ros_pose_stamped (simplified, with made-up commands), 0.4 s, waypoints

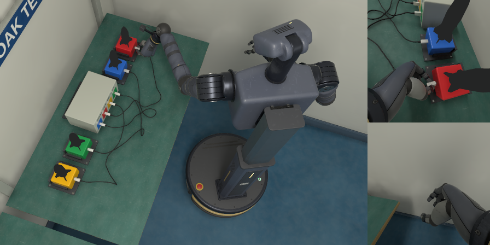R 451 -80 143, 32 56 -76, 87 -50 -1, 23, tips 15 21 125, 15 73 125, 6 44 74, -10 40 66, -21 40 59. L 573 480 49, 60 43 -67, 80 -33 50, 0, tips 16 -37 123, 16 -57 124, 7 -45 62, -10 -43 56, -22 -42 51. Base. Camera -563 477 1635, 39 -10 -91, -14 -99 5
right_pose: {position: {x: 0.4510, y: -0.0805, z: 0.1432}, orientation: {x: -0.813, y: -0.469, z: -0.296, w: 0.175}}
right_gripper: {position: 0.0229}
right_thumb: {thumb_x: 0.0152, thumb_y: 0.0205, thumb_z: 0.1247}
right_index: {index_x: 0.0153, index_y: 0.0731, index_z: 0.1252}
right_middle: {middle_x: 0.0060, middle_y: 0.0437, middle_z: 0.0743}
right_ring: {ring_x: -0.0101, ring_y: 0.0399, ring_z: 0.0659}
right_little: {little_x: -0.0211, little_y: 0.0396, little_z: 0.0594}
left_pose: {position: {x: 0.5727, y: 0.4804, z: 0.0486}, orientation: {x: 0.710, y: 0.578, z: 0.403, w: 0.022}}
left_gripper: {position: 0.0000}
left_thumb: {thumb_x: 0.0162, thumb_y: -0.0371, thumb_z: 0.1227}
left_index: {index_x: 0.0161, index_y: -0.0575, index_z: 0.1241}
left_middle: {middle_x: 0.0068, middle_y: -0.0448, middle_z: 0.0623}
left_ring: {ring_x: -0.0100, ring_y: -0.0433, ring_z: 0.0557}
left_little: {little_x: -0.0220, little_y: -0.0421, little_z: 0.0507}
base: {forward: 0.0000, left: 0.0000, turn_left: 0.000}

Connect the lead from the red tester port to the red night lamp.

right_pose: {position: {x: 0.4518, y: -0.0787, z: 0.1428}, orientation: {x: -0.814, y: -0.470, z: -0.295, w: 0.174}}
right_thumb: {thumb_x: 0.0151, thumb_y: 0.0206, thumb_z: 0.1248}
right_index: {index_x: 0.0151, index_y: 0.0732, index_z: 0.1251}
right_middle: {middle_x: 0.0060, middle_y: 0.0437, middle_z: 0.0744}
right_ring: {ring_x: -0.0102, ring_y: 0.0399, ring_z: 0.0658}
right_little: {little_x: -0.0208, little_y: 0.0396, little_z: 0.0596}
left_pose: {position: {x: 0.5787, y: 0.4860, z: 0.0481}, orientation: {x: 0.752, y: 0.553, z: 0.348, w: -0.088}}
left_thumb: {thumb_x: 0.0210, thumb_y: -0.0626, thumb_z: 0.1108}
left_index: {index_x: 0.0214, index_y: -0.0307, index_z: 0.1101}
left_middle: {middle_x: 0.0067, middle_y: -0.0452, middle_z: 0.0620}
left_ring: {ring_x: -0.0101, ring_y: -0.0432, ring_z: 0.0554}
left_little: {little_x: -0.0216, little_y: -0.0421, little_z: 0.0507}
